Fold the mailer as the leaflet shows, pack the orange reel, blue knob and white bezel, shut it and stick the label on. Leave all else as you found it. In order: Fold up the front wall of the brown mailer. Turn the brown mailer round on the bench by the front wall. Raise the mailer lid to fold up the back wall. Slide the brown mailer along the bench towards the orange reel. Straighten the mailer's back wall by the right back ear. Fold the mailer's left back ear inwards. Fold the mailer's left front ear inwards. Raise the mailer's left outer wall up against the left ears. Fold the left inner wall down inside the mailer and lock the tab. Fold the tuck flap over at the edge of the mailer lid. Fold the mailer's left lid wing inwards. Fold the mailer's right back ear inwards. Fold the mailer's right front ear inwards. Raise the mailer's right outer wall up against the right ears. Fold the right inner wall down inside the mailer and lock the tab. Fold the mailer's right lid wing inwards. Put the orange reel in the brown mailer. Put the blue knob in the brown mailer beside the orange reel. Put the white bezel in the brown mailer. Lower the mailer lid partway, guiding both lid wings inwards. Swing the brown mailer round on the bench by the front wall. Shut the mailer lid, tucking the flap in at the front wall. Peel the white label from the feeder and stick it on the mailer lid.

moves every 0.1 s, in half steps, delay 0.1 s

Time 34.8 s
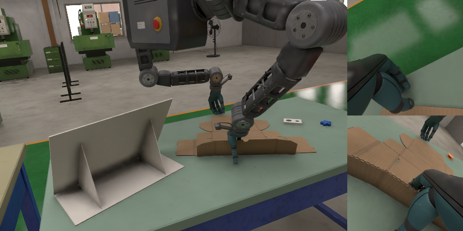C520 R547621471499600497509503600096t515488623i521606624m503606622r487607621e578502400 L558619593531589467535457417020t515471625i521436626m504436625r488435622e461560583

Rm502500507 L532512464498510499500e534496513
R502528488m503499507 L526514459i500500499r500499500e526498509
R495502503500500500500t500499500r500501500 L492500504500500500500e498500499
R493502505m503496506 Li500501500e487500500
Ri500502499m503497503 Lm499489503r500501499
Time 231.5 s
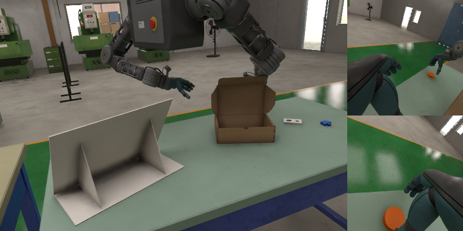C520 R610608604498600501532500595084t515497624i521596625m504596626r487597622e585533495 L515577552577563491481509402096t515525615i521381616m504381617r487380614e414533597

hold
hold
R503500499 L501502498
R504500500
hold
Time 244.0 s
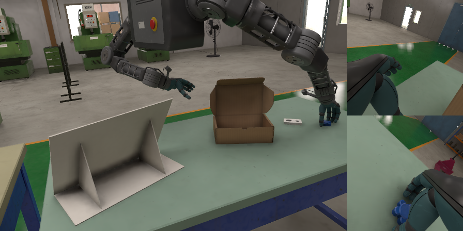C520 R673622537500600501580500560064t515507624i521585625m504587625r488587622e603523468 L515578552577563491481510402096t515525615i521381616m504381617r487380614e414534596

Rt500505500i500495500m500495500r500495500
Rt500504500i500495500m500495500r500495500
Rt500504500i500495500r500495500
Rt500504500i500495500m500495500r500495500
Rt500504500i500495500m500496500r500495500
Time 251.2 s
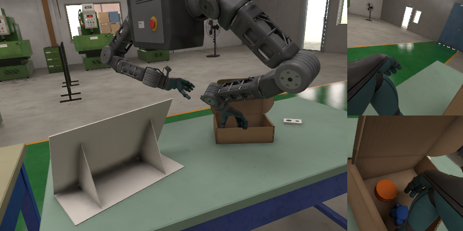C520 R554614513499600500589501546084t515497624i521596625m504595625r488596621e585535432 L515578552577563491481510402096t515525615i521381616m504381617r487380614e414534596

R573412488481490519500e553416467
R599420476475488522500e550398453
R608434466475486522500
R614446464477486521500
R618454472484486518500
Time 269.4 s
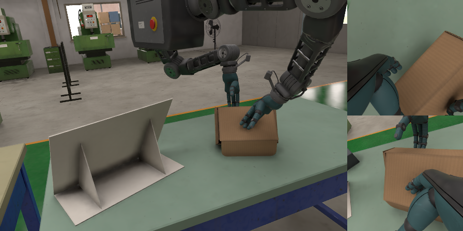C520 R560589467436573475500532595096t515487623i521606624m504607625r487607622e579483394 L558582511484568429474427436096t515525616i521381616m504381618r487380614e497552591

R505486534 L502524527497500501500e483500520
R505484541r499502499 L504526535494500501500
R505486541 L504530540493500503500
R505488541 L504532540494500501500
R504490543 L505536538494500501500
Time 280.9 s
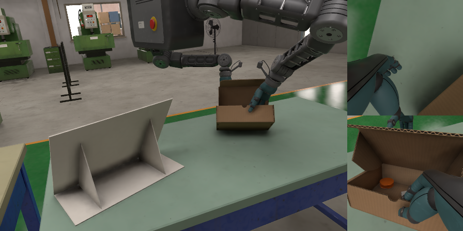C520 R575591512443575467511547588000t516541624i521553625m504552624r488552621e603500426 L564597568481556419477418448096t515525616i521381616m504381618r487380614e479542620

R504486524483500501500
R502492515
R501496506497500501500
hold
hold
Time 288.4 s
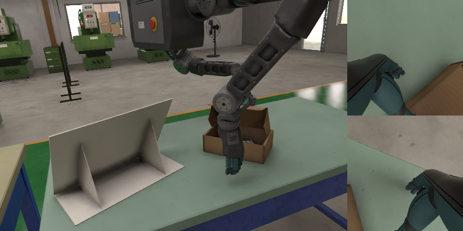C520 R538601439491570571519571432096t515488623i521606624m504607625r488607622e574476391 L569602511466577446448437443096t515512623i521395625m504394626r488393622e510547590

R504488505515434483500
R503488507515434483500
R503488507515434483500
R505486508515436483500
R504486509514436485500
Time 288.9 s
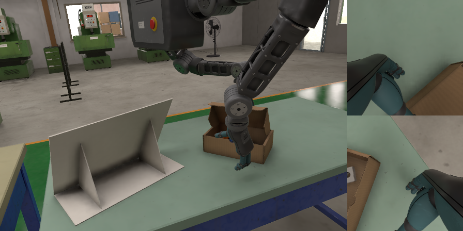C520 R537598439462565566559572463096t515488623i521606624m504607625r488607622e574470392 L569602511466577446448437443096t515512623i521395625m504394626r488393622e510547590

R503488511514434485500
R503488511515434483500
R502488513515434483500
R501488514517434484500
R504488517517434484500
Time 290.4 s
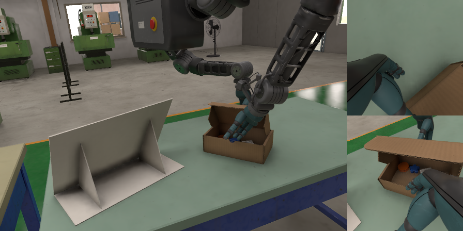C520 R541591452436577500538532587096t515488623i521606624m504607625r488607622e584466400 L569602511466577446448437443096t515512623i521395625m504394626r488393622e510547590

hold
R494502487 L498492496
R485506472 L494482491
R467506461500504500500 L490478489493506503500
R451502461501508503500 L489482491484512507500
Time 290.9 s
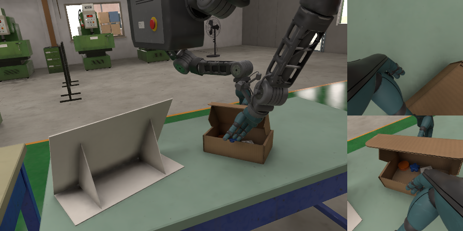C520 R540592449436577500539532587096t515488623i521606624m504607625r488607622e583466399 L569600510466577446448437442096t515512623i521395625m504394626r488393622e510547590

R441498471501512503500 L490486487480518514500
R439498481502514501500 L490490478482520517500
R455498489502510501500 L495492478487516513500
hold
hold
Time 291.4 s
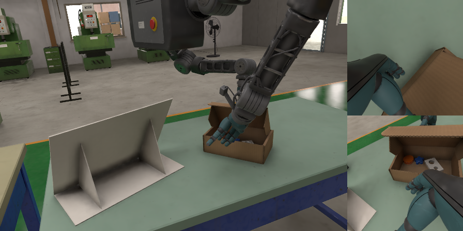C520 R526592443435576507546532583096t515488623i521606624m504607625r488607622e576467394 L566597505451565442448425460096t515512623i521395625m504394626r488393622e511546588

hold
hold
hold
L500500500
R498500499
hold
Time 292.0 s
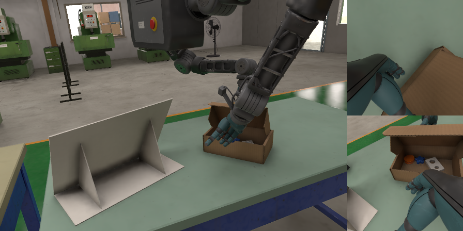C520 R525592443435575507546532583096t515488623i521606624m504607625r488607622e576468394 L566596506450565442448424460096t515512623i521395625m504394626r488393622e511546588

hold
hold
L495508490501502503500
L486518480502504504500
L484520476
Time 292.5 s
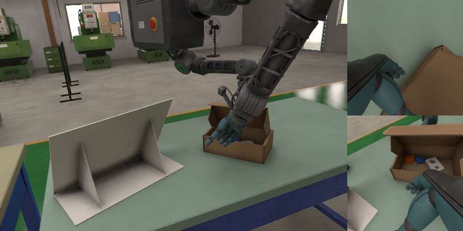C520 R525592443435575507546532583096t515488623i521606624m504607625r488607622e576468394 L565598504449564443449424460096t515512623i521395625m504394626r488393622e511546587

L488518481
L492514483506500494500
L492512483513498487500
L492510486516498482500
L493508489516498482500
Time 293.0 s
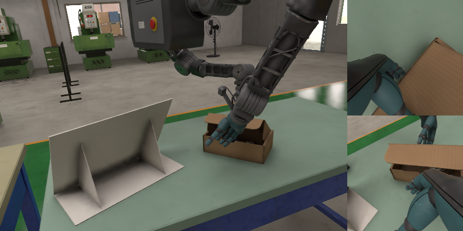C520 R525592443435575507546532583096t515488623i521606624m504607625r488607622e576468394 L562602499453570447445429456096t515512623i521395625m504394626r488393622e511547584

L495506492510498487500
hold
hold
Lt501500500
L498500499
R501500503500502500500 Lt501500500
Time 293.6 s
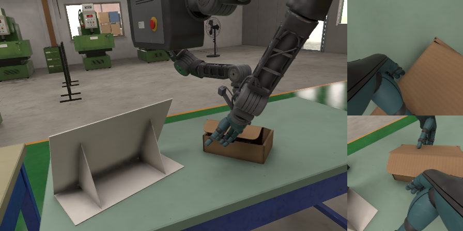C520 R525592443435575507546532583096t515488623i521606624m504607625r488607622e576468394 L562603499459577451440436451096t515512623i521395625m504394626r488393622e511548583

R506496518499504497500 L498498496499500502500
R512494531500504496500 L496496495498500503500
R513498529503502495500 L498494499496502507500
R512506522506502494500 L502494501492502509500
R512508522509500494500 L502496504489500510500t501501499e503496507
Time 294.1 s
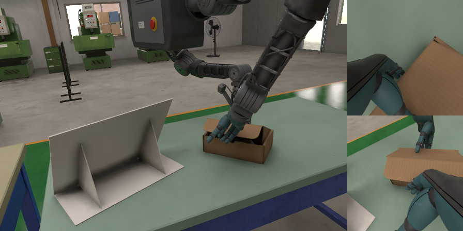C520 R527591447437577509548530582096t515488623i521606624m504606625r488607622e575468393 L561602498456574450442434453096t515511623i521395624m504394626r488393622e511548583

R514508523510500495500 L501496506489500510500
R515506526510500495500m501501500 L503496507491502511500t501502499
R514506527509500494500 L504498505491502511500t500503500i500501501r500504500
R517508529509500494500 L502498504t500497501i500504501m500501500r500506500
R517510529510500495500m500502500 L501498503t500494502i500505502m500502500
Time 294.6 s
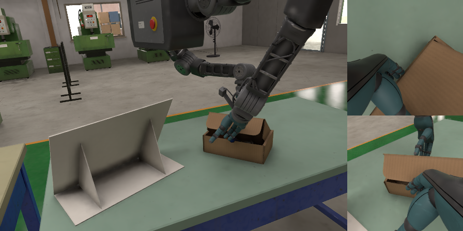C520 R531593453440579515550522584096t515488623i521606624m504605625r488607622e575472392 L562601499449566444448425459096t516512622i521393624m504394626r488393622e511547584

R515504528513500494500 Lt500493502i500509503m500506500r500504500
R515496526515500491500m501504499 L498502499t500490503r500505500
R514492520520500486500 L497504498501500498500t500492503i500507502r500505500
R509494512527498483500m501505498 L496504495502500497500t500494502
R501504506530500481500m500506498 L496502495504500498500t500495501i500505501
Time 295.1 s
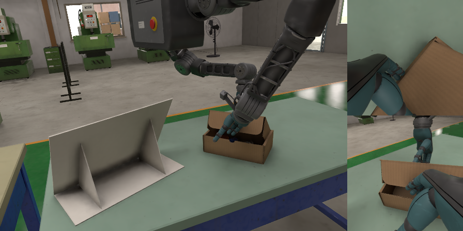C520 R535594461447581526551506586096t515488623i521606624m504604626r488607622e575476392 L562600500448564443449424460096t515511623i521396625m504400626r488403622e511547584

R501514503533500480500 L494504494504500498500t500495502i500504501
R500520500533500480500m500507498 Lt501496502
R498522499533500480500r501505498 L493506493503500495500
R498512499522500488500m500507499r502506498
R500504500m499507499r502507498 Lt501495502
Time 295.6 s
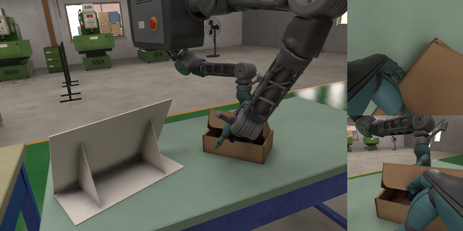C520 R536598462460578549550474583096t515488623i521606624m505605625r486603623e575488393 L562600500450566444447425459096t514513623i521398625m504400626r488404622e511547584

Rm499507499r502507498 Lt501495502i500501500m500499500
Rr501507498 L497504498t500496501
hold
Rm500501500r500505498
R500500500501500498500
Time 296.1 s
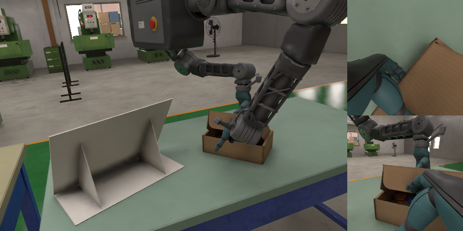C520 R536598462462577551549470582096t515488623i521606624m504610624r488607622e575490393 L562601499450567445447426459096t515512623i521398625m504399626r488404622e511547584

R499506502505500496500m500499500 L497504498504500498500
R497514501511500493500 L495506497506500494500
R496520502516500489500m500497501r499505498e482542498 L495506497507500493500
R494524501519500488500e474546496 L496506495507500493500
R495532497523500486500e466560498 L494506494510500492500
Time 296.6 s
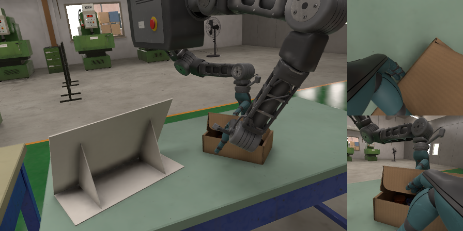C520 R536601462466575557548462579096t515488623i521606624m504609625r488606621e573495393 L562601499452570446445429457096t515512623i521399625m504399626r488404622e511547584

R498536496527500483500m500499500e467566503 L493508493512500488500
R496526495522500488500e472552504 L492510490514500485500
R492512490511500493500r500504499e481526500 L492512490516498482500
R488502481e488506497 L493514489520498479500
R485496474e490496494 L493514489521498478500
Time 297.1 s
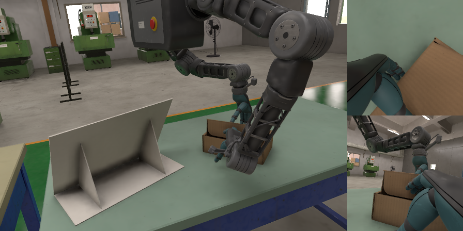C520 R535607462473566570543444570096t515488623i521606624m504606625r488607621e566508393 L561602498459578453439438450096t515512623i520399625m504399626r488404622e512547582

R482488468r499504499e486486489 L494514491520498479500e495506481
R478480463r499503500e483478485 L493514493519498481500e482516475
R475470461r500498501e484470483 L493516493514500485500t501501500i501495499m500495500r499489500e478516475
R479464466r500496501e486466484 L494518494509500489500r499490500e481514481
R486474480e490476489 L495520497506500494500t502501500i500496499r500492500e483512485
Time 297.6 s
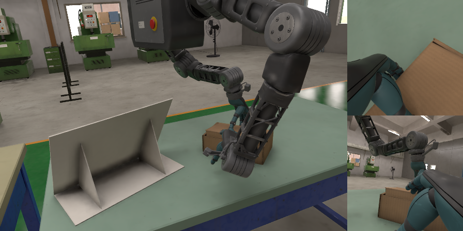C520 R530603453474567570543443570096t515488623i521606624m504606625r487610621e562503390 L561606496475591466431459441096t514511623i521398625m504398626r488401622e510549577

L493516496e484512488
L495500497e491508492
L496486500
L498474499t501501500
L502470501
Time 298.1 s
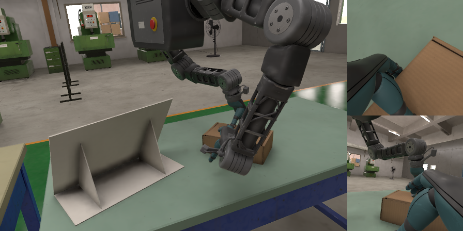C520 R528599450474567570543443570096t515488623i521606624m504606625r487607621e562500388 L560607496477592468430462440096t515512623i521394624m504394626r488393622e507551575

L502478501t499500500
hold
hold
hold
R520496468501506522500t500503501i500496501m500495500r500494500 L500472531480500490500
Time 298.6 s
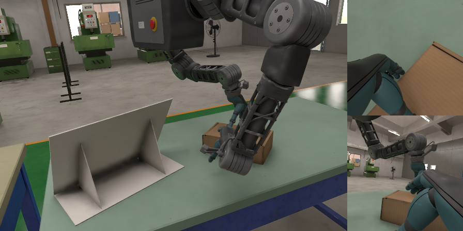C520 R528599450474567570543443570096t515488623i521606624m504606625r487607621e562500388 L560602496478592469430462440096t515512623i521394624m504394626r488393622e508551575

R540490435500512542500t500511501i500489501m500488500r500487500 L501440559462502481500
R542484416499512544500t500510501i500490501m500488500r500487500 L507418572457502478500e442492624
R535478404497510536500t500513500i500488500m500488500r500487500 L515408559459502479500e452484602
R522472392496506521500t500512500i500488500m500488500r500487500 L524404541462500481500e463482576
R511470394496502510500t500513500i500488500m500488500r500487500 L528404531467500485500e476484554
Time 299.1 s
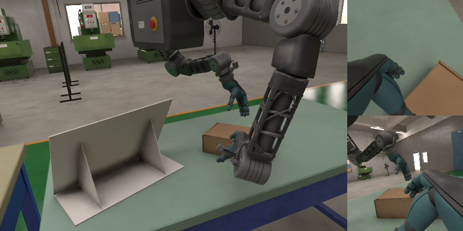C520 R534597437463559572561457567082t515498624i521595625m504595625r487594621e565496389 L562589507489584447424458450096t515512623i521394624m504394626r488393622e497550598

R501468395497498501500t500513500i500488500m500488500r500488500 L532402524471498487500e490484539
R496464396497496493500t500512500i500488500m500488500r500489500 L536402522472498488500
R491462396497492489500t500510500i500490500m500493500r500495500 L536404518474498489500
R487462398497490486500t500502500i500495500m500495500r500496500 L531414514479498489500
R485460402498490485500t500502500i500497500m500497500 L519446507488498493500
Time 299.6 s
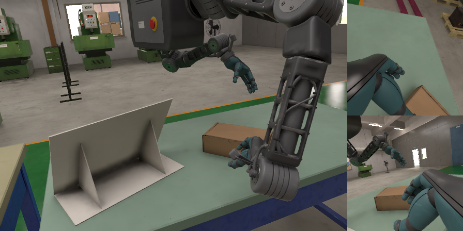C520 R536587405460560569561461569041t515519624i521574625m504575625r487574621e566493389 L571560514500565424418457463096t515512623i521394624m504394626r488393622e494546608

R486462412498490485500m500499500e490508496 L508480502495500497500
R490478444499494490500t500509498i500494499m500498499e494512499 L501498498
R497494482t500503500i500498500m500499500
Rt500508498i500496499m500497499
R501500503500498500500t500497501i500503501m500500501
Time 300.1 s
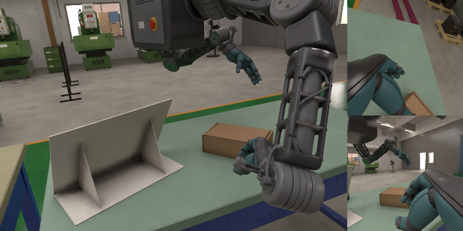C520 R533580387462565566552456573030t515525623i521568625m504571625r487572621e564494388 L573552514502561420417457465096t515512623i521394624m504394626r488393622e495546608

hold
hold
hold
hold
B499500498
B499500494
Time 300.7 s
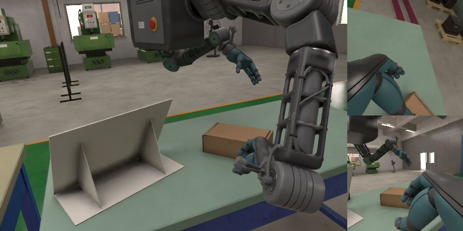C520 R533580388462565566552456574034t515522624i521571626m504571626r487572621e564494388 L573552514502561420417457465096t515512623i521394624m504394626r488393622e495546608

B498500488
B497501481
B495501474
B493501468
R499500497 B492501462
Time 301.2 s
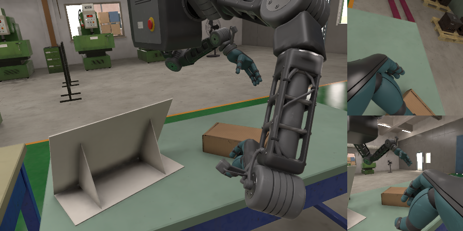C520 R525580385465565568556456571034t515522624i521571626m504571626r487572621e557494384 L572552510498561421415457469096t515512623i521394624m504394626r488393622e499546608

B491501456
B490501450
B488500444
B487500439
B485500435
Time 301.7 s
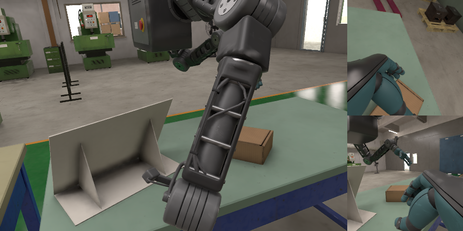C520 R499580379477565572567456560034t515522624i521571626m504571626r487572621e530494373 L566552494485561422411457484096t515512623i521394624m504394626r488393622e511546603

B484498431
B482497427
B481497423
R498500502 B480495420
B480493418
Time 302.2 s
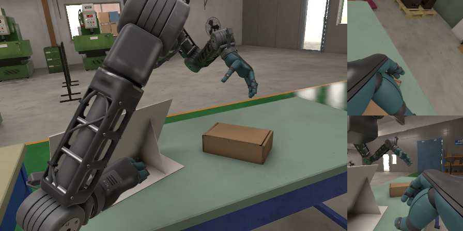C520 R457580377497565576580456541034t515522624i521571626m504571626r487572621e485494363 L552552470465561428410457508096t515512623i521394624m504394626r488393622e526546590

B480492416
B479491414
B479490413
B480488413
B481486413
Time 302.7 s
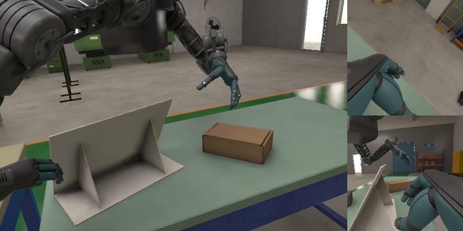C520 R408580385520565573589456514034t515522624i521571626m504571626r487572621e430494363 L527553445445561443417457535096t515512623i521394624m504394626r488393622e539546567

B482485414
B483485415
B485484416
B487484418
B488484421
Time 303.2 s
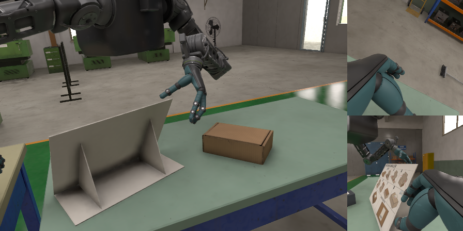C520 R364580405542565563589456486034t515522624i521571626m504571626r487572621e378494377 L495553425430561463432457559096t515512623i521394624m504394626r488393622e545546536

B490484425
B491485428
B493486432
B495487436
B495488441
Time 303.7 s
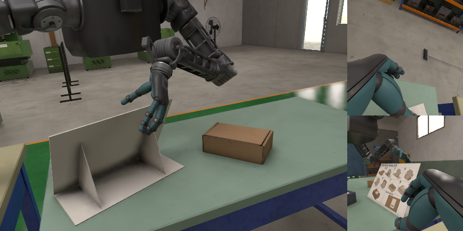C520 R336580427557565550582456464034t515522624i521571626m504571626r487572621e339494399 L468552413423561482449457575096t515512623i521394624m504394626r488393622e544546506

B496489446
B498490451
B498492457
B498493463
B499494469
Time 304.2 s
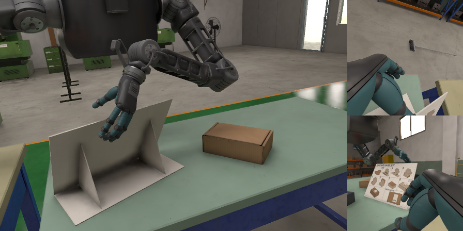C520 R318580451566565537573456447034t515522624i521571626m504571626r487572621e318494420 L444552408420561499466457584096t515512623i521394624m504394626r488393622e539546485

B500495476
B500497483
B499498489
hold
hold
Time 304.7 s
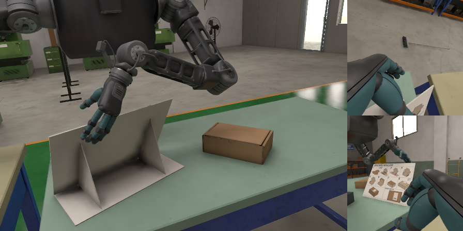C520 R313580460569565531568456441034t515522624i521571626m504571626r487572621e310494429 L435552408421561505473457586096t515512623i521394624m504394626r488393622e537546476

hold
hold
hold
hold
hold
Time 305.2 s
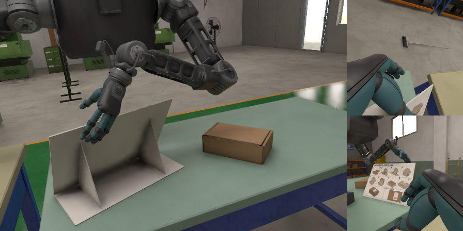C520 R313580461569565531568456441034t515522624i521571626m504571626r487572621e310494430 L435552408421561506473457586096t515512623i521394624m504394626r488393622e536546476

R519502520522516509500
R538504541547532518500
R547504549556540523500
R545504549556542522500
R545502549557542525500
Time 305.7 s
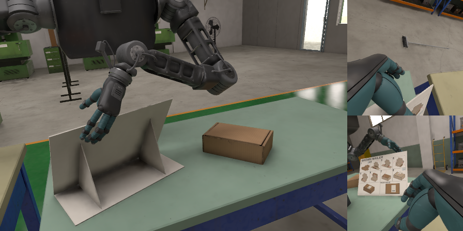C520 R318580466569564535561476424034t515522624i521571626m504571626r487572621e311490427 L435552408421561506473457586096t515512623i521394624m504394626r488393622e536546476

R547502549557540525500
R547502549556538522500
R549502550556540522500
R549500550555540524500
R549500550555538524500
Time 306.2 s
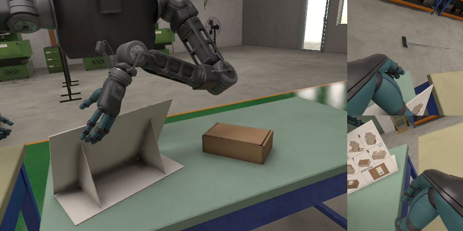C520 R332581481570558542523537410034t515522624i521571626m504571626r487572621e312485423 L435552408421561506473457586096t515512623i521394624m504394626r488393622e536546476

R549500550555538524500
R549500550557538525500
R549500550557538525500
R550500549558536523500
R551500547558536523500
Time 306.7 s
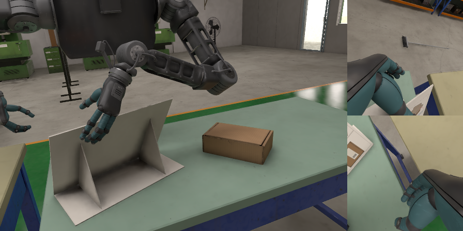C520 R344580493572553545485575436034t515522624i521571626m504571626r487572621e313483420 L435552408421561506473457586096t515512623i521394624m504394626r488393622e536546476

R550504544558536523500
R550506544558536522500
R550506544559536520500
R549504541560536518500
R546504538559536515500
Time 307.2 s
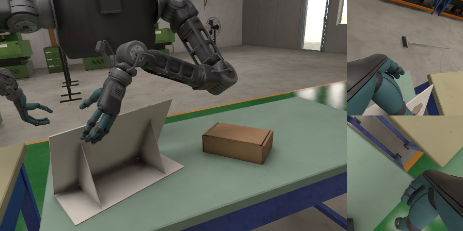C520 R359581507578543545452588499034t515522624i521571626m504571626r487572621e313483420 L435552408421561506473457586096t515512623i521394624m504394626r488393622e536546476

R544504537560536513500
R543502536558534513500
R531502528545526508500
R518502518529516505500
R512500512521512503500
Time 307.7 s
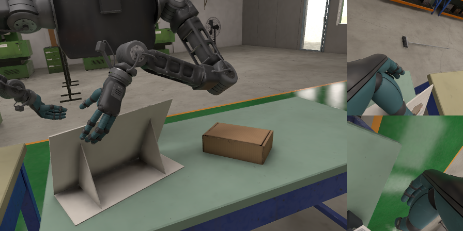C520 R371581516587531538451568555034t515522624i521571626m504571626r487572621e311488424 L435552408421561506473457586096t515512623i521394624m504394626r488393622e536546476

R510500511519512502500
R510500511519512502500e492504521
R512500512519512502500
R517500519529518505500
R531502524543530507500e496532531
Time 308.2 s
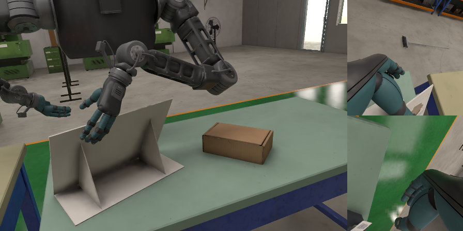C520 R374581519590527534457554572034t515522624i521571626m504571626r487572621e310490428 L435552408421561506473457586096t515512623i521394624m504394626r488393622e536546476

R538500532556538507500e499546535
R539500534559540506500e502554541
R537500533559540506500e502552550
R536500535559542506500e504550560
R536498535560542505500
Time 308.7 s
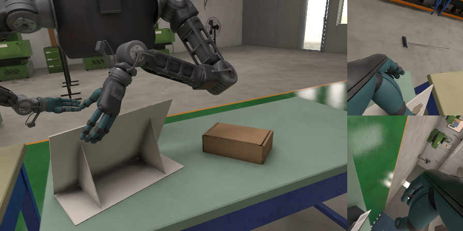C520 R384580526597521514483510598034t515522624i521571626m504571626r487572621e310502439 L435552408421561506473457586096t515512623i521394624m504394626r488393622e536546476

R536498535558542504500
R537498533558542504500
R537498533558544504500
R537498533556544503500
R537498533556544503500
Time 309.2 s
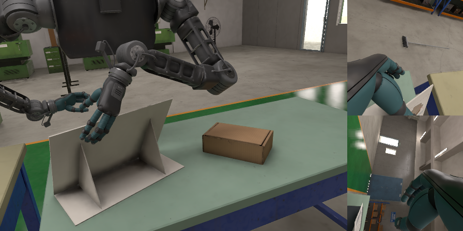C520 R393580533597524491518462591034t515522624i521571626m504571626r487572621e313514458 L435552408421561506473457586096t515512623i521394624m504394626r488393622e536546476

R538500532556544503500
R539504530556546503500
R540506528556546503500
R541508526555546502500
R544516524555546502500
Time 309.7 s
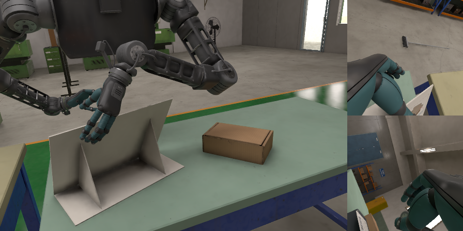C520 R404581541585539466551423539034t515522624i521571626m504571626r487572621e323522482 L435552408421561506473457586096t515512623i521394624m504394626r488393622e536546476

R548526521555548502500
R554542513552546503500
R557558501546542502500
R545550495532530502500
R521524497
